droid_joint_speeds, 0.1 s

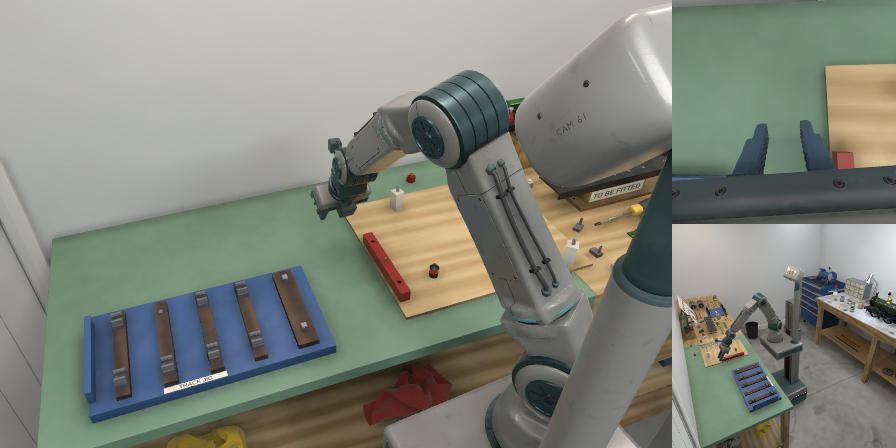R joints -31 29 -23 110 19 13 -4, 639 106 103, 53 1 -85, 0 -100 -1, 32. Torso joints 508. Camera -251 472 846, 72 -30 -63, -40 -92 -1

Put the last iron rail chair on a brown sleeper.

[-0.09, 0.15, -0.60, -0.07, 0.60, 0.20, -0.21, 0.71, 0.002]
